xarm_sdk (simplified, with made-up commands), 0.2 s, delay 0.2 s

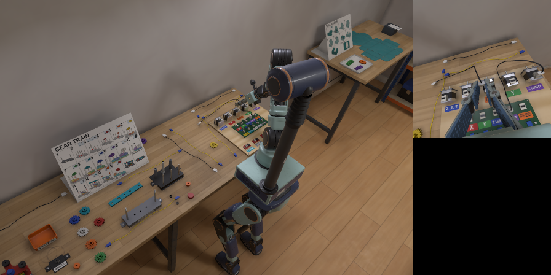R 494 -289 131, 62 2 -79, 2 -100 -1, 16. Base. Camera -468 1003 1384, 48 -52 -71, -66 -75 9
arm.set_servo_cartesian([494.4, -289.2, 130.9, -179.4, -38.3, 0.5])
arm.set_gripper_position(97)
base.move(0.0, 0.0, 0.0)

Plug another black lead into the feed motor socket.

arm.set_servo_cartesian([490.5, -301.7, 113.0, -179.6, -38.2, 0.6])
arm.set_gripper_position(0)
base.move(0.1, -0.1, 0.0)
